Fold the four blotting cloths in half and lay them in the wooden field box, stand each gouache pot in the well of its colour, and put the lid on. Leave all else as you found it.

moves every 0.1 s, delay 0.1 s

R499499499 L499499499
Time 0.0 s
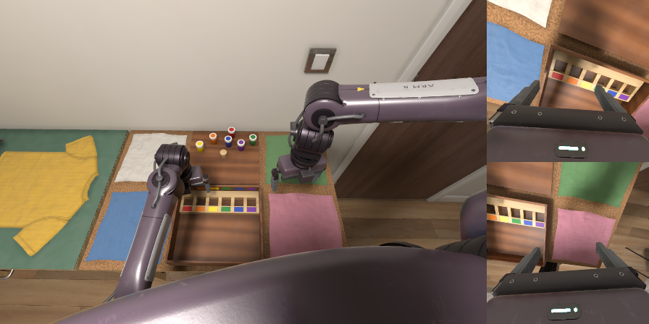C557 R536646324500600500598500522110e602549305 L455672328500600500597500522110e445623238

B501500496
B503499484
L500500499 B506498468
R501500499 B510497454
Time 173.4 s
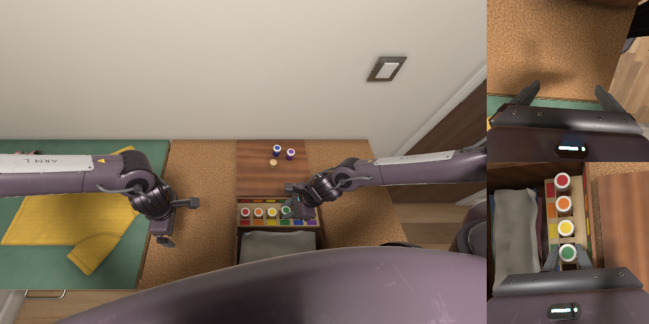C557 R536689318458591499500501600031e609570293 L447669301500600500499500400110e393554278

R499504499
R499503498
R500502499
R500502499
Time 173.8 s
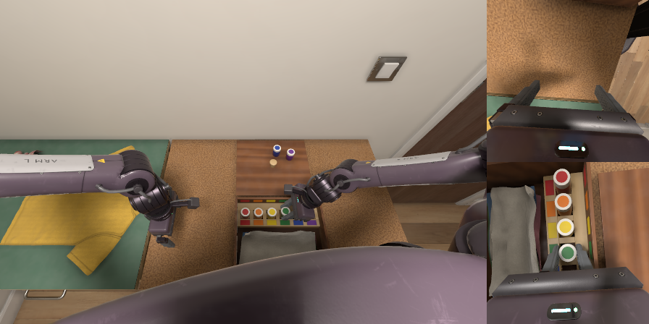C557 R535691318457591499500501600031e608571294 L447669301500600500499500400110e393554278

hold
hold
hold
R500499499501500500513
hold
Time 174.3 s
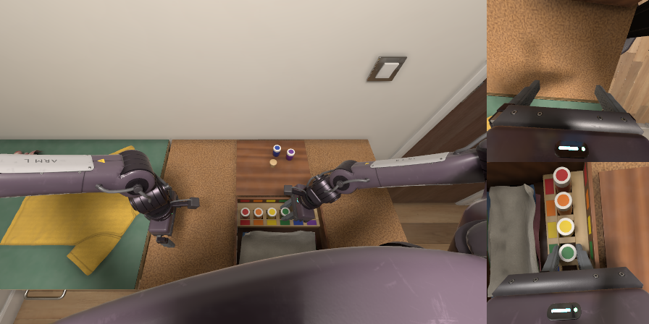C557 R535692318458591499500501600031e608572294 L447669301500600500499500400110e393554278

hold
hold
hold
hold
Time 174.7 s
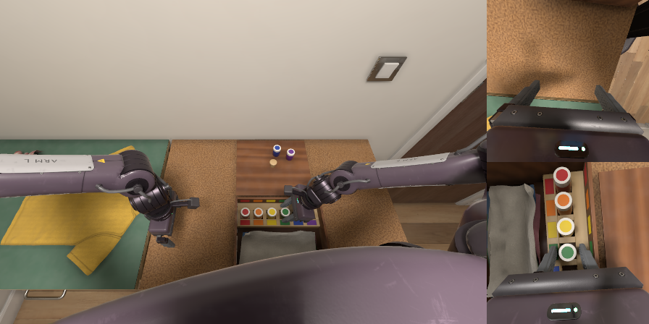C557 R536692318457590500500500600044e608572294 L447669301500600500499500400110e393554278

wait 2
R499494499
R499486500
R499475502500501499500
R499467505500503499500
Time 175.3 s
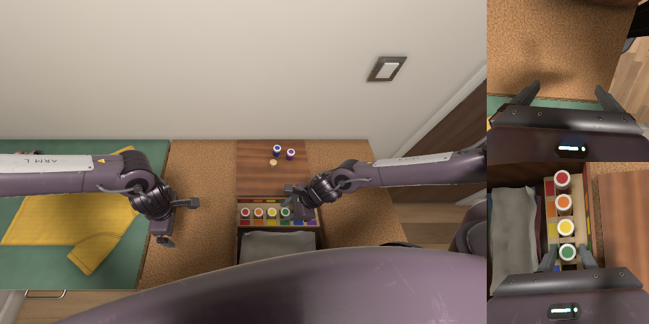C557 R535688318458591500500500600044e611569292 L447669301500600500499500400110e393554278

R499469517500509500500
R499478528500514500500e501491502
R499487534500517500500e496496507
R499494535500517500500
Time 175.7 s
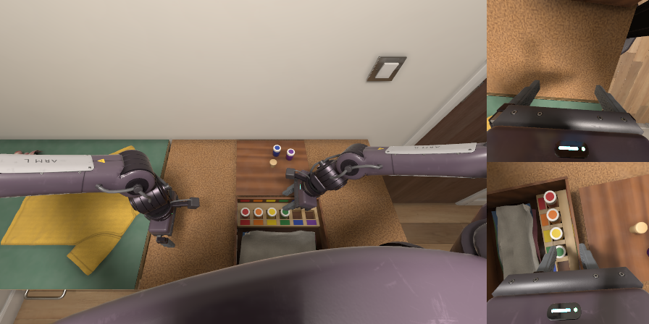C557 R535676328459591507516500599044e612564292 L447669301500600500499500400110e393554279

R499496535500517500500
R499497534500518500500
R499497533500518500500
R499498533500517500500
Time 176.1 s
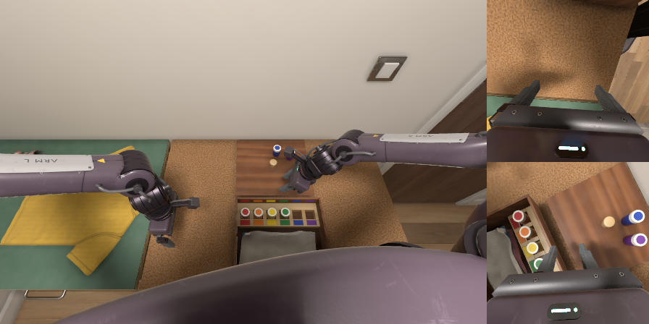C557 R535675343462591517542501591044e609566295 L447669301500600500499500400110e393554278

R498499533500517500500
R499499533501518500500
R499499533501518500500e485505513
R499500532500517500500e482505515
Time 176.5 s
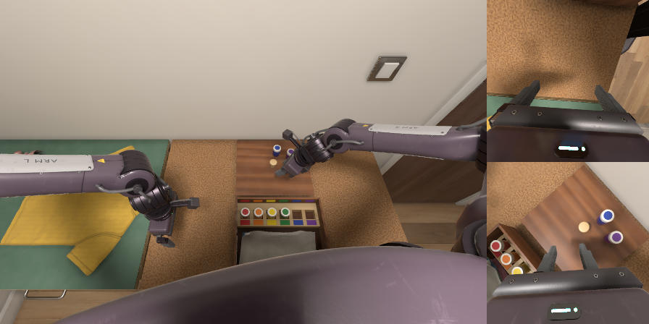C557 R535675358468591527565501576044e604569299 L447669301500600500499500400110e393554278

R499501533500517500500e481508514
R500502532500517499500e480510513
R500503532500518499500e477509514
R499504533501517500500e474510515
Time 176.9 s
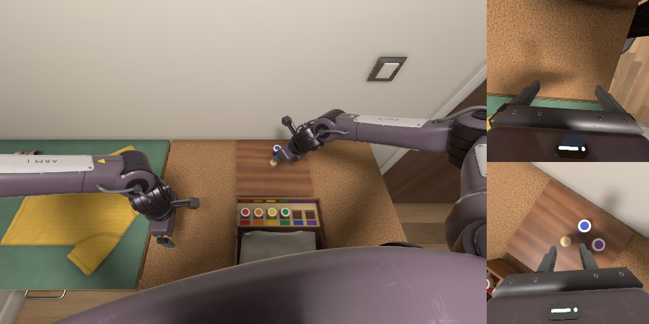C557 R535676373476591534582501557044e596572305 L448669301500600500499500400110e393554278

R499509532501516500500e471512514
R500513528500514500500
R500513519500510500500
R500511509501505500500
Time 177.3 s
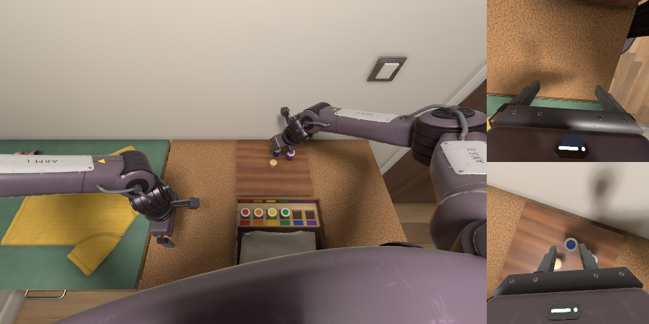C557 R535680386483591538592501538044e587576309 L448669301500600500499500400110e393554278

R500505502
hold
hold
hold
